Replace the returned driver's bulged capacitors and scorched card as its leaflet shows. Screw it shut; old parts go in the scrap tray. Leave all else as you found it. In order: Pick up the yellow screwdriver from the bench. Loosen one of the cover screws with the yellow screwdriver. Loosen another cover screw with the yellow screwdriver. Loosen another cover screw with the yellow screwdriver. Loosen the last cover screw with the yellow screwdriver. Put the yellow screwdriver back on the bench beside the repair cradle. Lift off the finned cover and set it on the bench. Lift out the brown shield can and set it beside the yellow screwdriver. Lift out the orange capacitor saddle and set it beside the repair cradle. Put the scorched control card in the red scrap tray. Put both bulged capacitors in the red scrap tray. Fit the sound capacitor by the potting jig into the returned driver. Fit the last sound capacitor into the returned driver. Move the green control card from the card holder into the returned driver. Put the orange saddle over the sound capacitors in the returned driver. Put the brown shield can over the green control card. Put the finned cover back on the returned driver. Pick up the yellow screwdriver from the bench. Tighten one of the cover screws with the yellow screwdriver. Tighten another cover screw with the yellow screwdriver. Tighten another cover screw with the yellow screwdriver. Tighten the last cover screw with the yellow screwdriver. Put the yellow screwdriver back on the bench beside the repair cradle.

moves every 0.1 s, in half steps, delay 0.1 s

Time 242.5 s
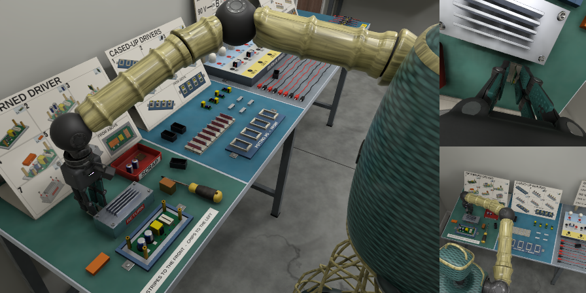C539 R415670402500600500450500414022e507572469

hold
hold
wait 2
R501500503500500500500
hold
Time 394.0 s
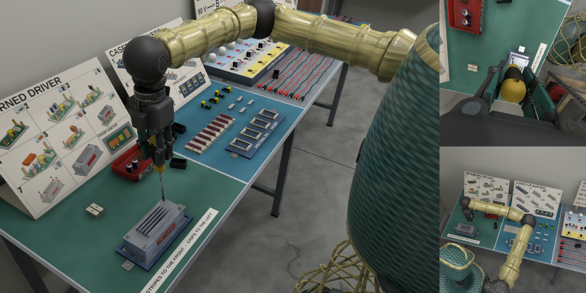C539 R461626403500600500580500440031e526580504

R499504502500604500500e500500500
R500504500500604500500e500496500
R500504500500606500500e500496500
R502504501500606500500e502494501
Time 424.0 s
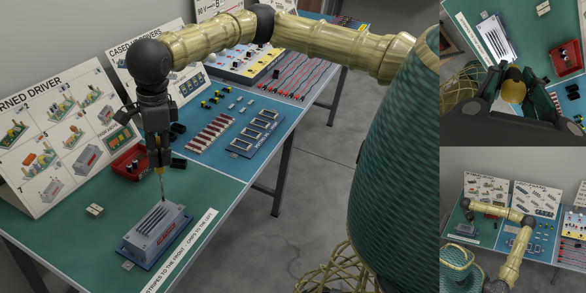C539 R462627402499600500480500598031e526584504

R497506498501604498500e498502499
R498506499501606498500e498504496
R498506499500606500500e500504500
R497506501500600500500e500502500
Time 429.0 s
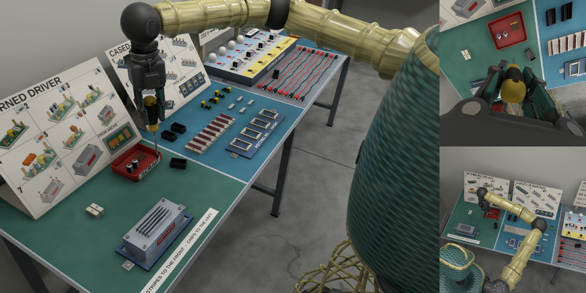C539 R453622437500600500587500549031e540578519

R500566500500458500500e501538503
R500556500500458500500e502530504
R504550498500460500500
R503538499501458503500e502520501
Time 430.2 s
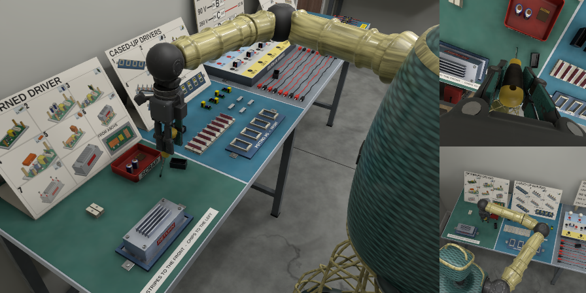C539 R466642431498600500544501590032e544589524

R563554471e508526505
R559562473e508536503
R550568477e508538503
R546570479e506536499
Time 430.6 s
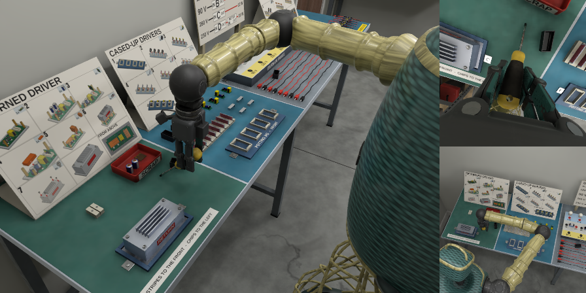C539 R479652425499600500544500590031e547594525

R540570480e507540500
R531566484e509542501
R522564488e505538496
R514552492e506528499
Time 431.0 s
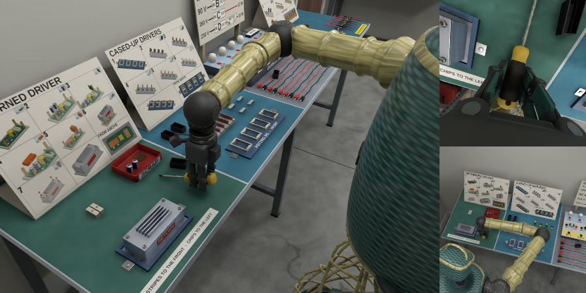C539 R487667422499600500544500590031e548603525

R509538496e504522498
R504522498e503514499
R503512499e501508498
R501504498
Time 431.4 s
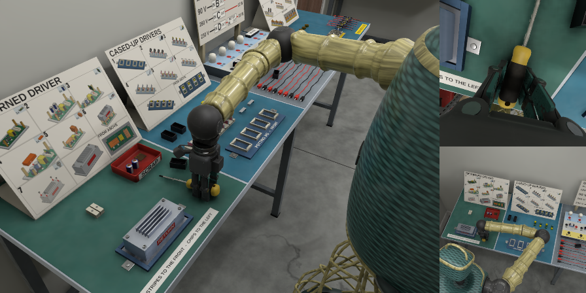C539 R488674421499600500544500590031e549607525

hold
hold
R500500500501498498515
hold
hold
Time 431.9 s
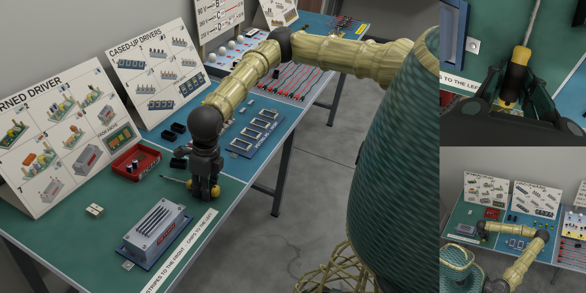C539 R488675421500600501544500590037e549608525

hold
hold
hold
R501460498500500500540e500482504
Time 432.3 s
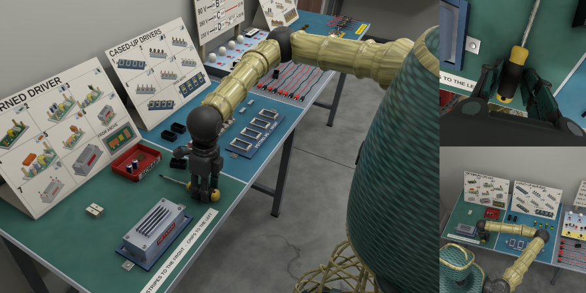C539 R488675421500600501544499590045e549608525

R501420498500500500540e495460504
R509392494500500500540e494444506
R517386487e494438506
R530392481e493442503
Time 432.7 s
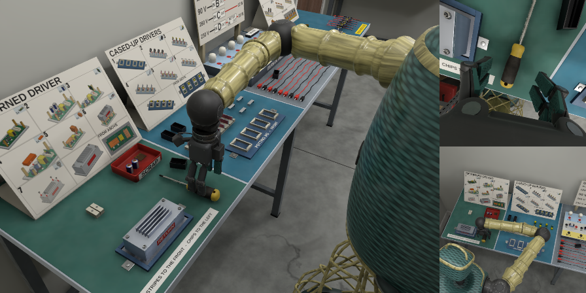C539 R489660420500600500544500590089e548600526

R541402476e493450500
R541418476e492456497
R534434479e492462495
R520464487
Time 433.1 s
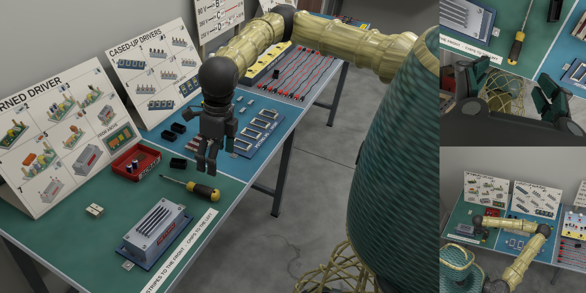C539 R496639416500600500544500590090e547589526

hold
hold
R500500500
hold
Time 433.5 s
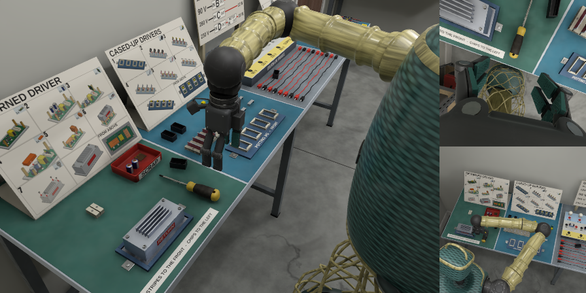C539 R499635415500600500544500590090e546586525

hold
hold
hold
hold
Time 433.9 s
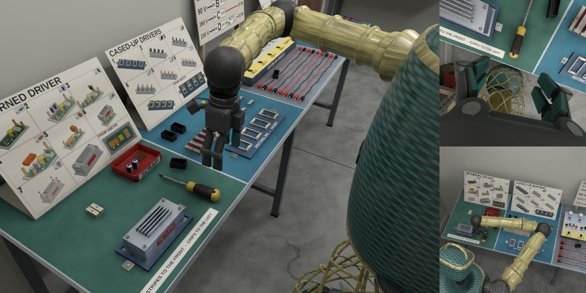C539 R499635415500600500544500590090e546586525

hold
hold
hold
hold
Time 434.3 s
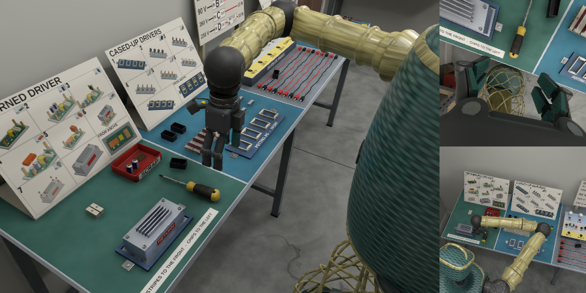C539 R499635415500600500544500590090e546586525

done
